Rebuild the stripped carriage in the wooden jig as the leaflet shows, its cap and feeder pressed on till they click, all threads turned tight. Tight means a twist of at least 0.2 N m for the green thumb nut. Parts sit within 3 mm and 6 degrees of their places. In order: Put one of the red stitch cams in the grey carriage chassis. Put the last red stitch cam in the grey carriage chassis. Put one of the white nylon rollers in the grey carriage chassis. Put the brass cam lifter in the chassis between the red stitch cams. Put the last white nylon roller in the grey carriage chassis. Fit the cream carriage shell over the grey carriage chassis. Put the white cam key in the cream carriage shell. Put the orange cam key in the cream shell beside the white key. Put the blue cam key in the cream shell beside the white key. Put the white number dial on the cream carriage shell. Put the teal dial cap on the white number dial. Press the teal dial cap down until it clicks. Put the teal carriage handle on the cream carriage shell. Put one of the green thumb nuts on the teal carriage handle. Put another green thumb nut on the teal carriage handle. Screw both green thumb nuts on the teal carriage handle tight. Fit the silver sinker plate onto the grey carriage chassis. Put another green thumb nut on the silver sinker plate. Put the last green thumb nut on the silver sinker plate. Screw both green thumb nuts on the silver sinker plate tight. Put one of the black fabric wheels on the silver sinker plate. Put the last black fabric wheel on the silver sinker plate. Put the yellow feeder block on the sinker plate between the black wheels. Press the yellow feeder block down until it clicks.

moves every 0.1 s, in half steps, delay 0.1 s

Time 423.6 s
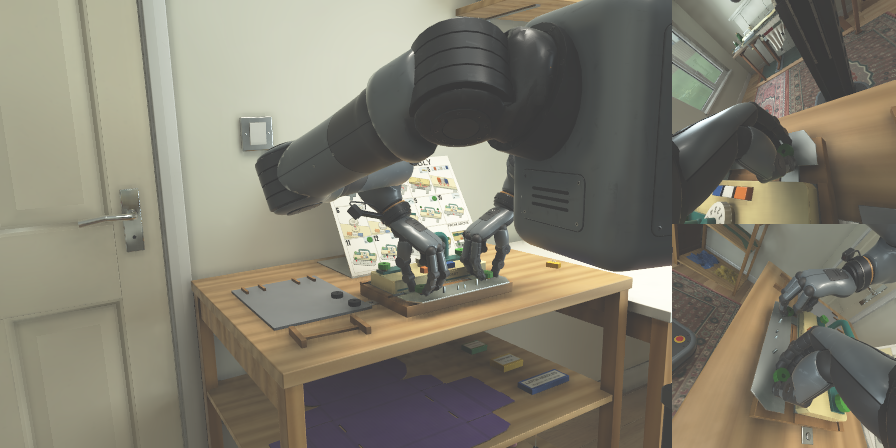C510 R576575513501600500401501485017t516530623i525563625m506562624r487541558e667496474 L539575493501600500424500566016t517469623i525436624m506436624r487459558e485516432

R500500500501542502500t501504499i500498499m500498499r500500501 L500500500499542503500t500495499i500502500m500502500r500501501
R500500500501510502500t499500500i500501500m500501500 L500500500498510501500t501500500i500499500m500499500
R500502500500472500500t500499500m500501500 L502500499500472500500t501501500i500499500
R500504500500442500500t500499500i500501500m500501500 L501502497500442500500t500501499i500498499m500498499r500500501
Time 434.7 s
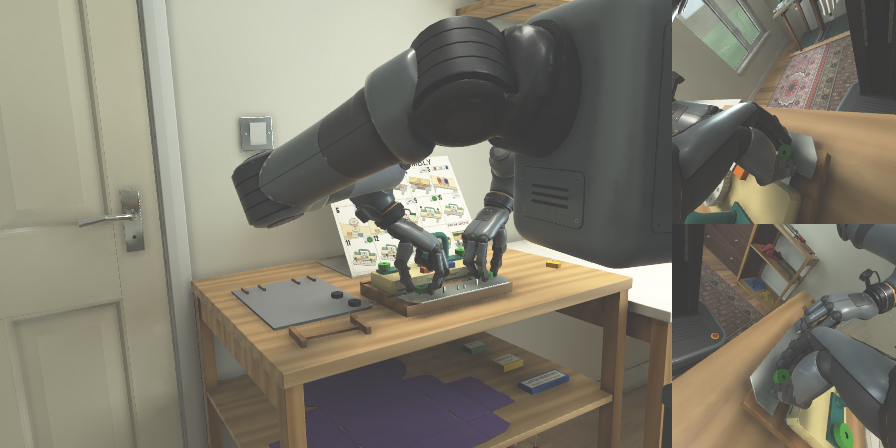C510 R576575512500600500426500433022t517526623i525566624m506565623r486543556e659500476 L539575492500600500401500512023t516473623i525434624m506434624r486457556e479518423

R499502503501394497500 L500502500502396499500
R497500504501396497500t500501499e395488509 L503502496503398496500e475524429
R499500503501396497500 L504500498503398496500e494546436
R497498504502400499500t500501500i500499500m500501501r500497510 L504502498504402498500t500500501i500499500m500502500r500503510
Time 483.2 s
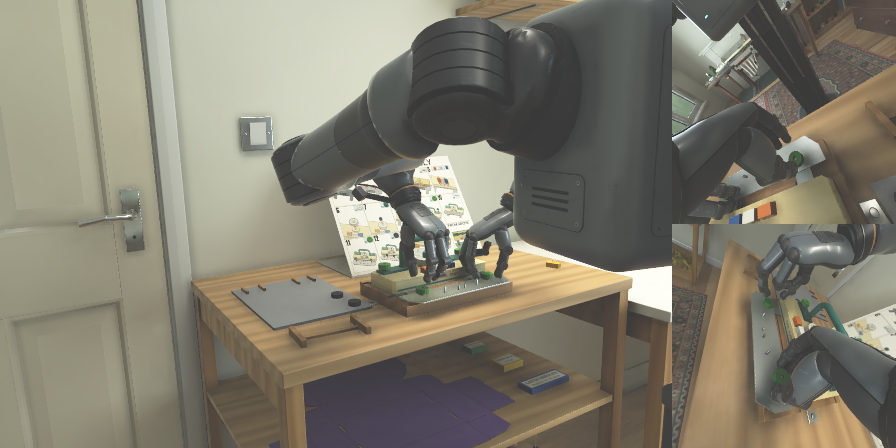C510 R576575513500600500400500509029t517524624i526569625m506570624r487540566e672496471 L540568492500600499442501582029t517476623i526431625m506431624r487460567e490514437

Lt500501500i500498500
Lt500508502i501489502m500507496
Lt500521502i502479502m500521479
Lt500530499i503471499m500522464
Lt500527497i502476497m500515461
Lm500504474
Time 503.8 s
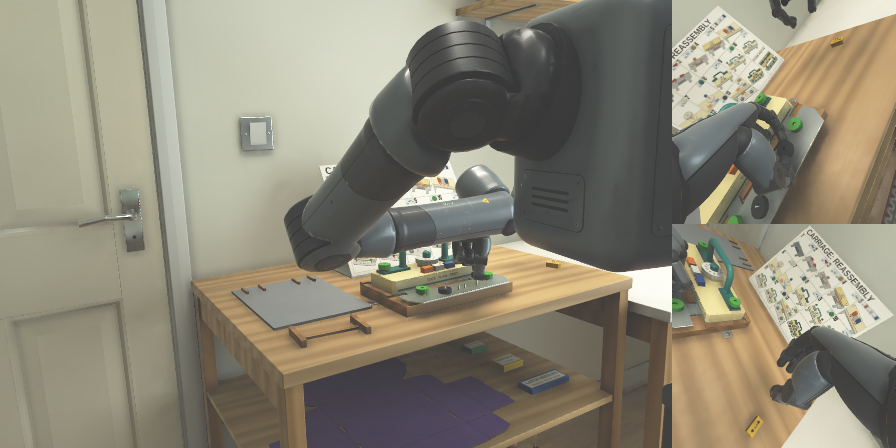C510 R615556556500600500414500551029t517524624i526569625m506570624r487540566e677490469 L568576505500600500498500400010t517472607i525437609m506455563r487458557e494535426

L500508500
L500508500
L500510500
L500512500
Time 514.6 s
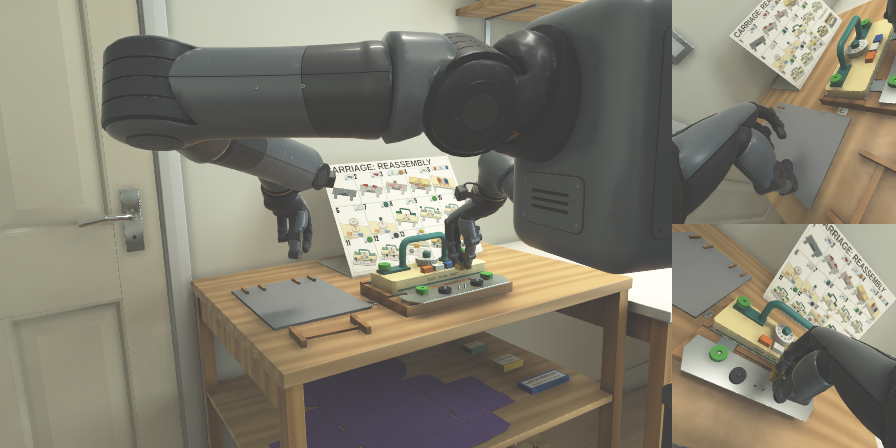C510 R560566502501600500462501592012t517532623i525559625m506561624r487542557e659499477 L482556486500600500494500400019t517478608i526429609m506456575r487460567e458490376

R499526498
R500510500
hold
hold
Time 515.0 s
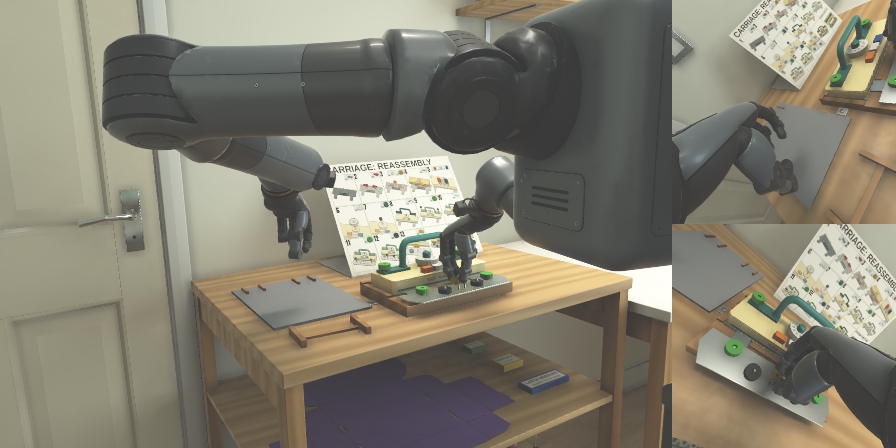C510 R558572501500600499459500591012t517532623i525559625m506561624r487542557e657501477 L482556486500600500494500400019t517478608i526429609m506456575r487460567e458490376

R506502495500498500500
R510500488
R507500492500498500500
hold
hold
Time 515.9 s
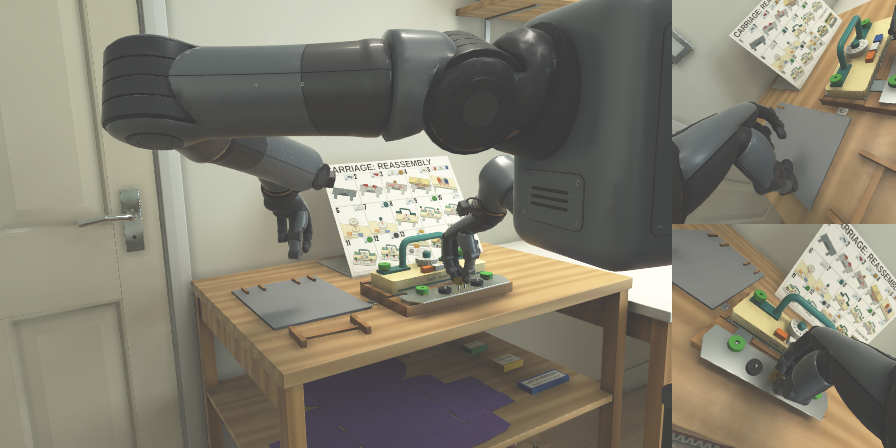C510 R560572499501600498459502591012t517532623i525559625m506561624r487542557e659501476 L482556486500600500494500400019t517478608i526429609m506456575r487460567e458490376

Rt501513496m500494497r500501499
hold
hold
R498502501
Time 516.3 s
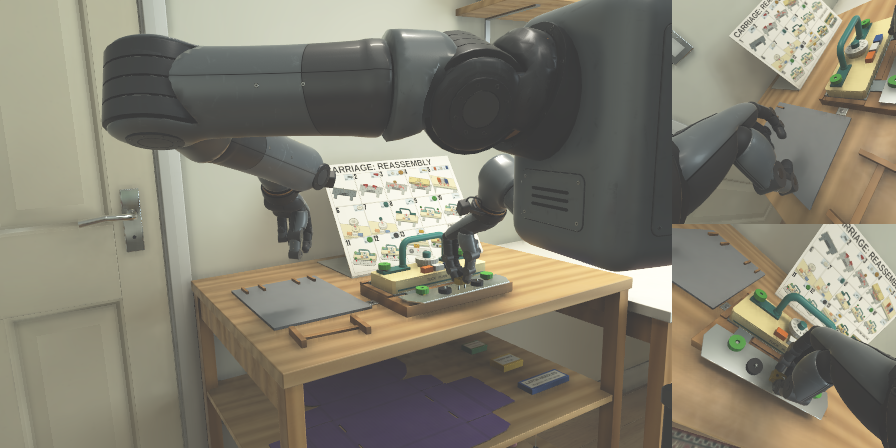C510 R560572499501600498459502591011t516532623i525559625m506561624r486543556e658501476 L482556486500600500494500400019t517478608i526429609m506456575r487460567e458490376

R499502503500498500500
R499504503
hold
R500508500
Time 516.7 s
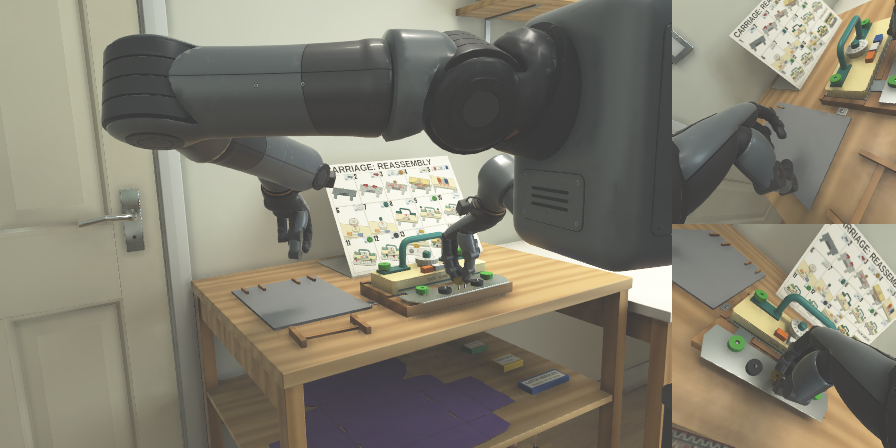C510 R559572499501600498458502591011t516532623i525559625m506561624r486543556e658501476 L482556486500600500494500400019t517478608i526429609m506456575r487460567e458490376

R500510500
R499512498
R500512500
R500510500
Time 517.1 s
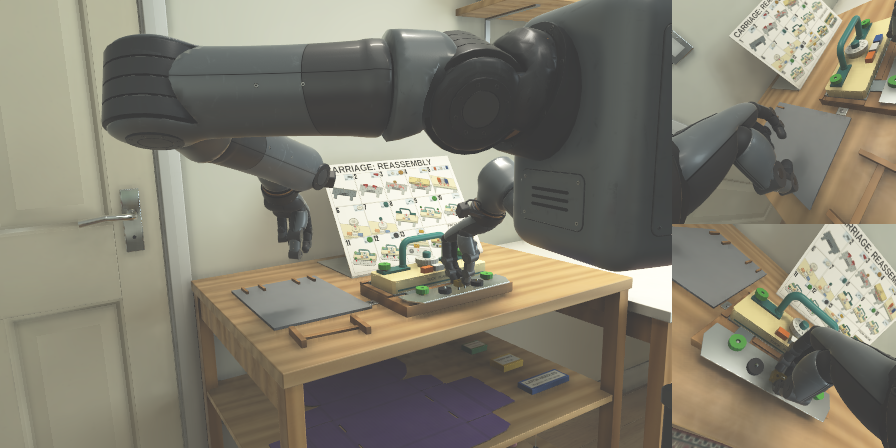C510 R559573499501600498458502591011t516532623i525559625m506561624r486543556e658502476 L482556486500600500494500400019t517478608i526429609m506456575r487460567e458490376

hold
hold
hold
Rt501507498i500496499m500498499
Rt500499500i500499500m500499500
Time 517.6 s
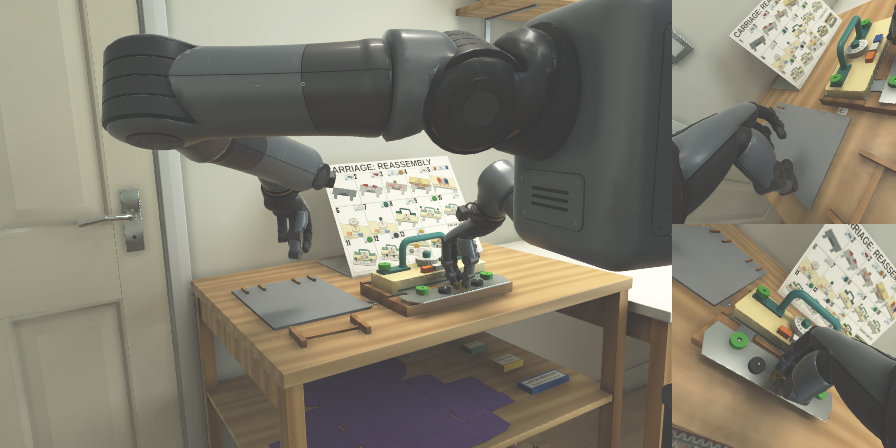C510 R559574499501600498458502591011t516532623i525559625m506560624r486543556e658502476 L482556486500600500494500400019t517478608i526429609m506456575r487460567e458490376

Ri500501500m500501500
Rt500499500i500502500m500502500
Rt500499500i500503500m500503500
Rt500498500i500503500m500503500
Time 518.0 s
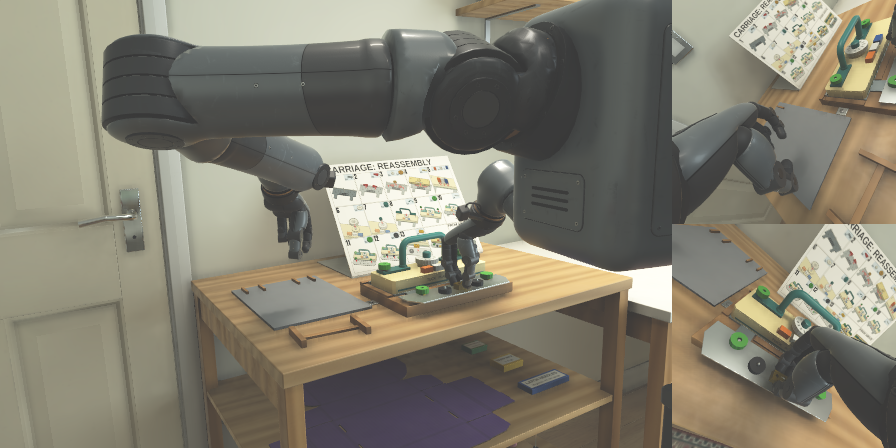C510 R559574499501600498458502591015t516530624i525560625m506562624r486543556e658502476 L482556486500600500494500400019t517478608i526429609m506456575r487460567e458490376

Rt500497500i500503500
Ri500504500r500499503
Rm500501500r500498506
Rr500497506
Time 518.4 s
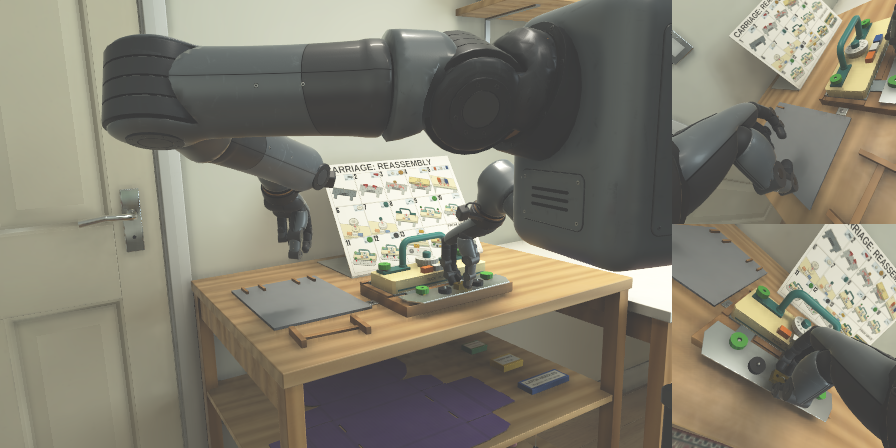C510 R559574499501600498458502591020t516528624i525564625m506565624r486543556e658502476 L482556486500600500494500400019t517478608i526429609m506456575r487460567e458490376

R502498499t501500500m500501501r500498506
R502490499r500499505
R500486500t500505500i499494500m500496500
Rt500505500m500495500
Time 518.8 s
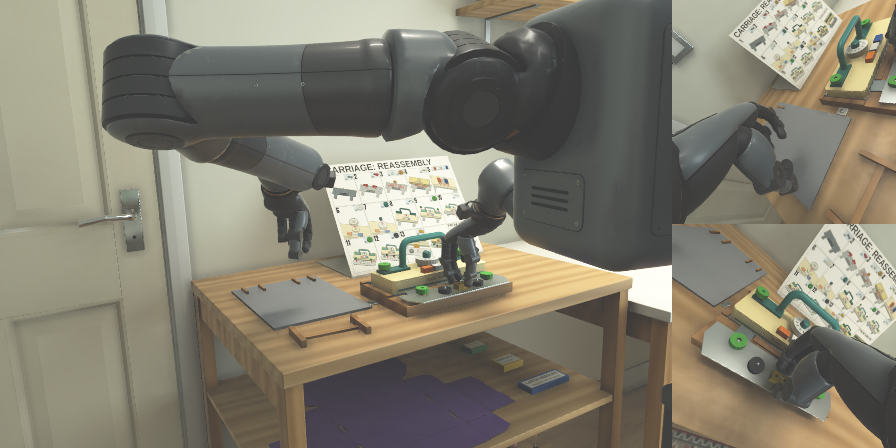C510 R559573499501600498458502591023t517527624i525566625m506566625r487540564e658502476 L482556486500600500494500400019t517478608i526429609m506456575r487460567e458490376

Rt500505500i499494500m500495500
Rt500504500i499494500m500495500
Rt500504500i499494500m500495500
Rt500504500i499493500m500495500
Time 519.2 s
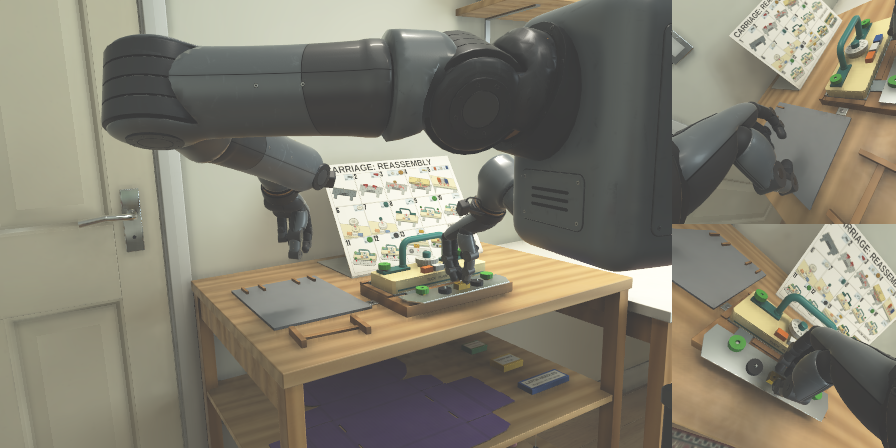C510 R559572499501600498458502591010t517533624i525559625m506560625r487540566e658501476 L482556486500600500494500400019t517478608i526429609m506456575r487460567e458490376

Rt500504500m500495500
Rt500505500i500496499m500494500
R500506500t500505500i500498499
R500514500t500505500
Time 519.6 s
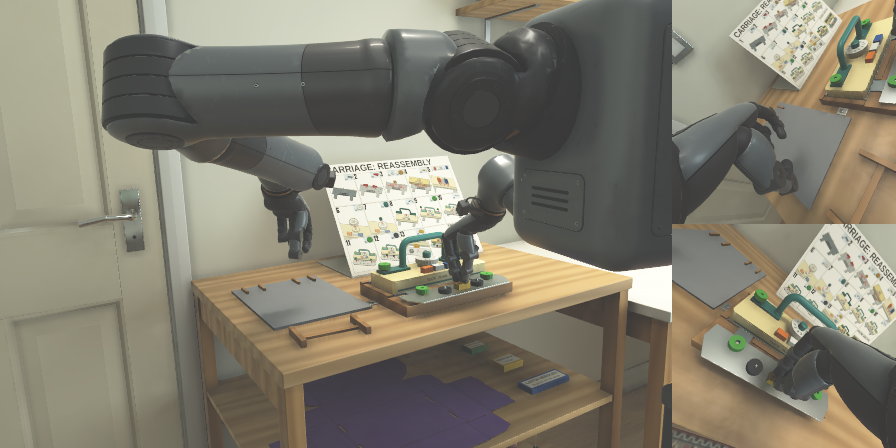C510 R559572499501600498458502591000t517538624i524552625m506553625r487540566e658501476 L482556486500600500494500400019t517478608i526429609m506456575r487460567e458490376

R500520500t501506498i500496499m500498498r500500499
R502522499r500501498
R502524499m500498499
R502524499r500500498
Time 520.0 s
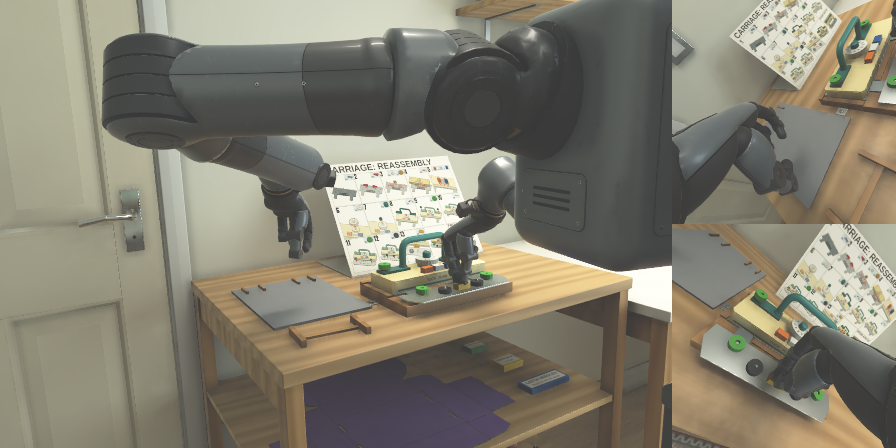C510 R559572499501600499458501591000t517538624i524551625m506551623r487540565e658502476 L482555485500600500494500400019t517478608i526429609m506456575r487460567e458490376

R504524498t501508497i500496498
hold
Rt502510496i500495498m500498499r500501499
Rt502511496i499494498m500497499r500501498
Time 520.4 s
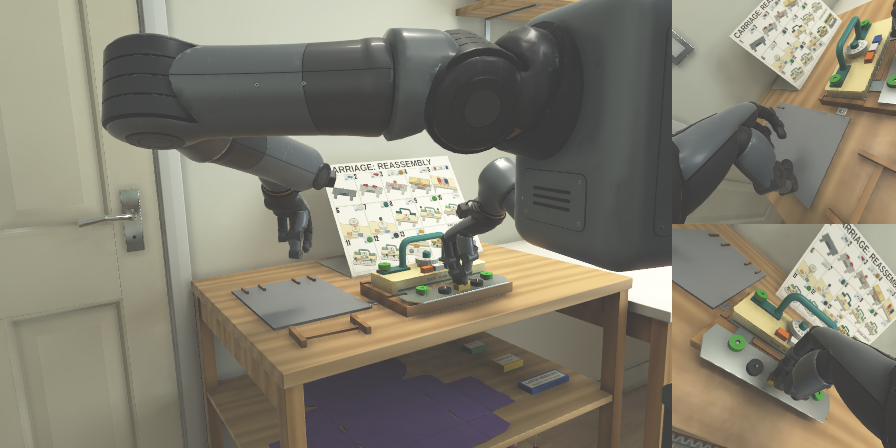C510 R559573499500600499458501591000t516538623i524551624m506550623r487540563e658502476 L482556485500600500494500400019t517478608i526429609m506456575r487460567e458490376

Rt502512496
R502520499t502513496i499493498m500497499
R502516499t502514495i499493497r500500498
R502510499t501507498i500497498m500499499r500500499e497486504
R502502499t500499500i500501500m500501500r500500501e499486503
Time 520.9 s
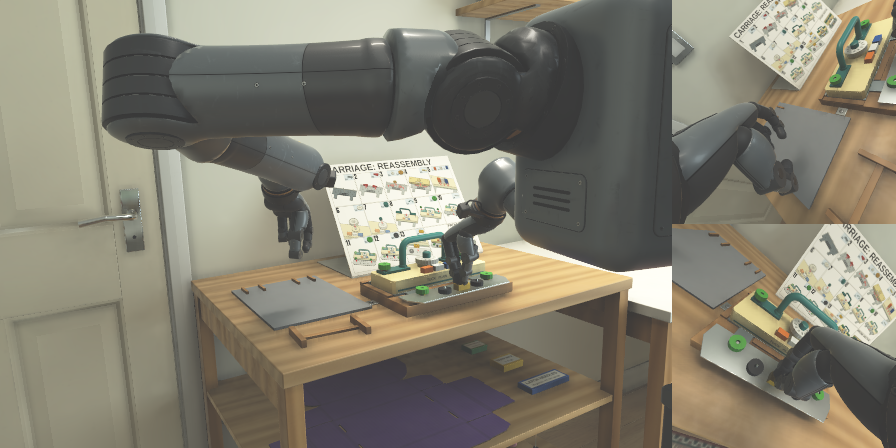C510 R559573499500600499458501591000t516539623i524550625m506548623r487541561e658502476 L482556485500600500494500400019t517478608i526429609m506456575r487460567e458490376

R502500499499500498500
Rt500498500i500501500m500501500r500500501 L500502500
Rt500498500i500502500m500502500
Rt500497500i500503500m500503500
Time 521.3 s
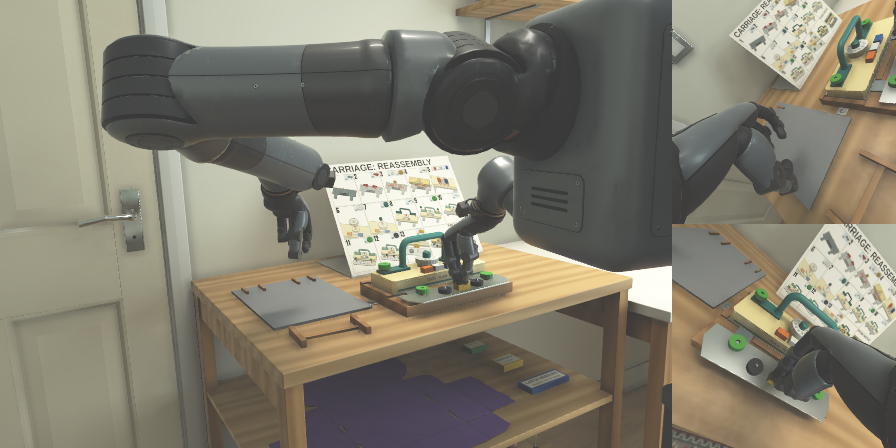C510 R559572499501600498458502591000t516537623i524552625m506550623r487541562e658501476 L482556486500600500494500400019t517478608i526429609m506456575r487460567e458490376

Rt500492500i501514501m500511501r500500502
Rt500490500m500514501r500499503
Rt501493500i501510499m500512501r500499503
Rr500499502
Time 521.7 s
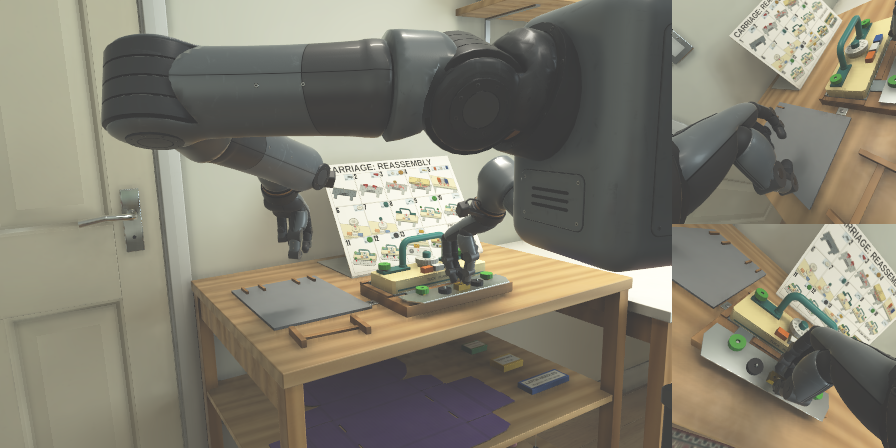C510 R559572499501600498458502591015t516530623i525563626m506560623r487541564e658501476 L482556486500600500494500400019t517478608i526429609m506456575r487460567e458490376

Rr500500502
hold
R500506500
R500512500
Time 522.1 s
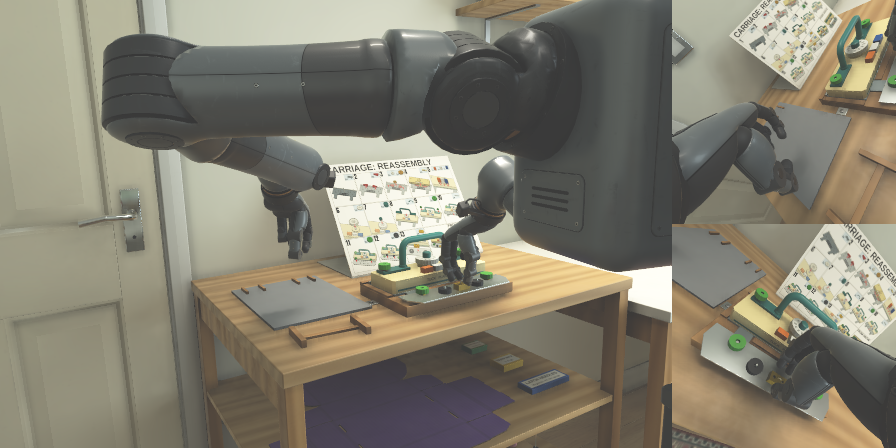C510 R559572499501600498458502591023t517527623i525567624m506566624r487540566e658501476 L482556486500600500494500400019t517478608i526429609m506456575r487460567e458490376

R500516500
R500516500
R500512500
hold
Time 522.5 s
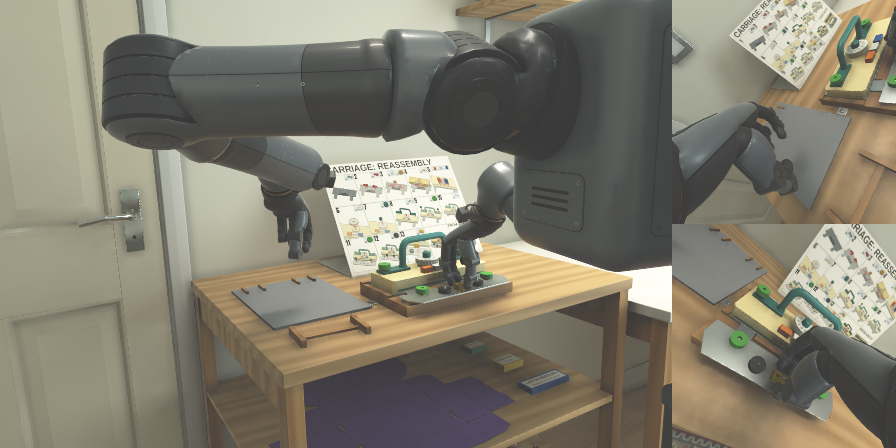C510 R559575499501600498458502591023t517527623i525567624m506566624r487540567e658503476 L482556486500600500494500400019t517478608i526429609m506456575r487460567e458490376

Ri500500501
Rt500502501i500499501m500498501
Rt500504500i500496500m500496500
Rt500504500i500495500m500495500
Rt500505500i499494500m500495500
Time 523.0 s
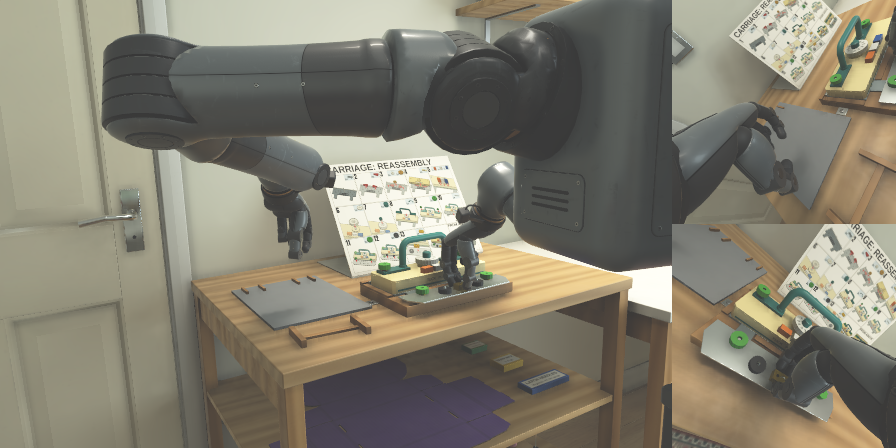C510 R559575499501600498458502591019t517529624i525564625m506563624r487540567e658503476 L482556486500600500494500400019t517478608i526429609m506456575r487460567e458490376

Rt500499500i500495500m500496500
Rt500499500i499494500m500495500
Ri499494500m500500499
Rt500505499i500499499m500499499
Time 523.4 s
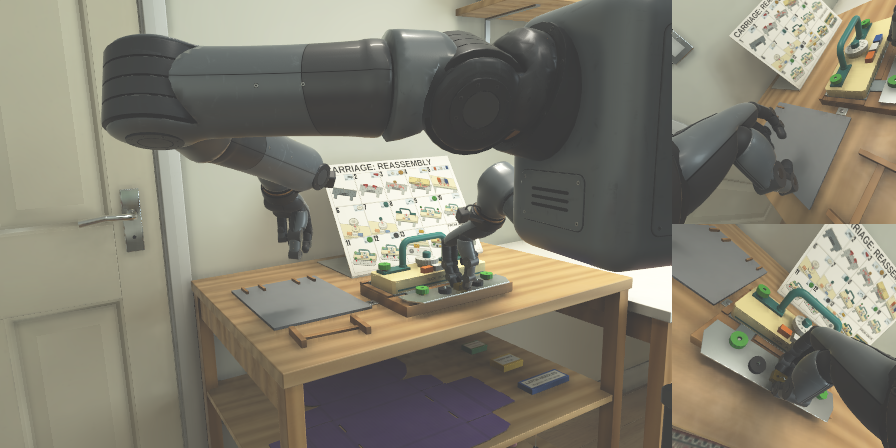C510 R559575499501600498458502591015t517529624i525559625m506560625r487540567e658503476 L482556486500600500494500400019t517478608i526429609m506456575r487460567e458490376

Rt501510498i500498499m500498499r500500498
Rt501511498m500496499r500500497
Rt501509498i500496499r500500497
R502502499i500495498m500495498r500500497
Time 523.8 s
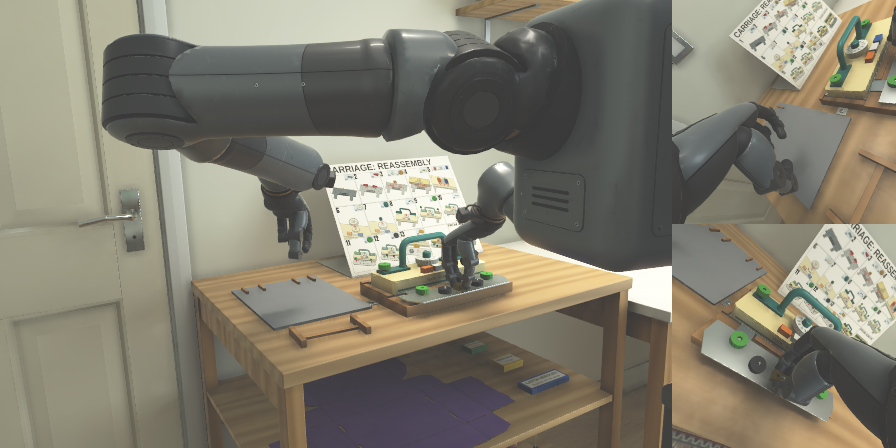C510 R559575499501600498458502591013t517531624i525559625m506560625r487540565e658503476 L482556485500600500494500400019t517478608i526429609m506456575r487460567e458490376

R500498500r500500497
Rr500500497
hold
Rr500500497
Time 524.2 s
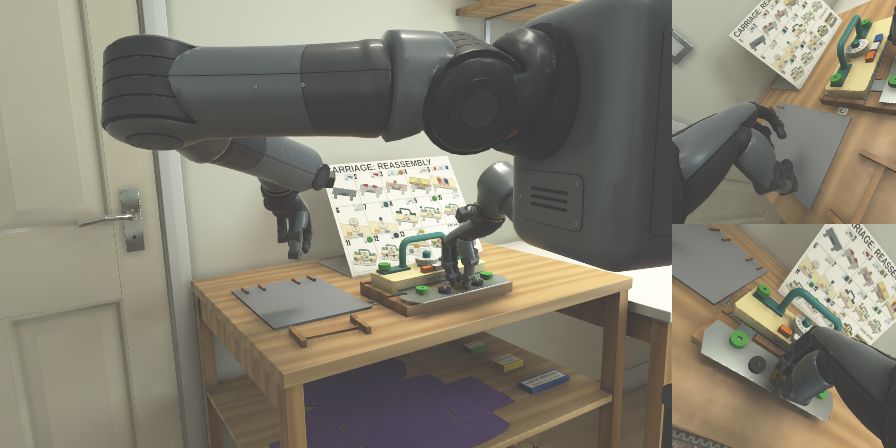C510 R559575499501600498458503591012t517531624i525559625m506560625r487540561e658503476 L482556486500600500494500400019t517478608i526429609m506456575r487460567e458490376

hold
Rt500506499i500497499m500496499
Rt500502500i500499500m500499500r500500501
Rt500499500i500501500m500501500r500500502
Ri500501500m500501500
